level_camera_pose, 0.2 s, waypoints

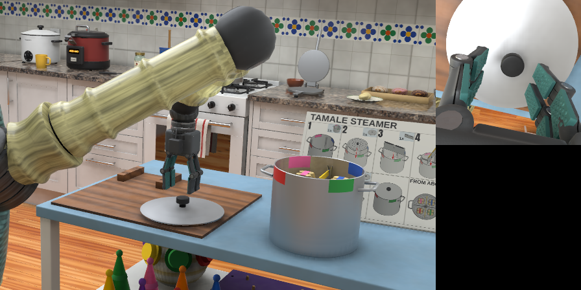R -75 475 1565, 0 100 0, 90 0 -43, 62. Camera 566, 1 23 97, 100 -5 0
R481619641500600500590500457062

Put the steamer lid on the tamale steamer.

R481620641500600500590500457062
